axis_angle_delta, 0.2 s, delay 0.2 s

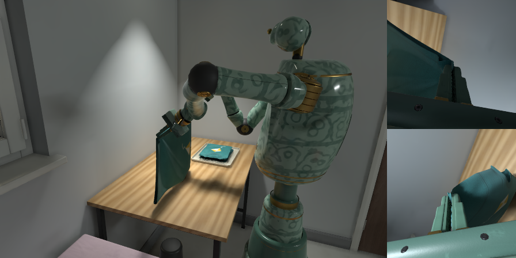R 516 -228 447, 76 -7 -65, -59 -48 -65, 4. L 552 133 364, 77 -7 -64, 63 -6 77, 3. Base. Camera 158 1057 704, 24 -92 -30, -97 -26 2

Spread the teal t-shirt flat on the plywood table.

right position: -2.6 0.3 -2.5; rotation: 0.01 1.00 0.00 3.1; gripper: 0.6
left position: -2.6 0.2 -2.7; rotation: 0.11 0.99 0.01 3.2; gripper: 0.0
base: 0.0 0.0 0.0
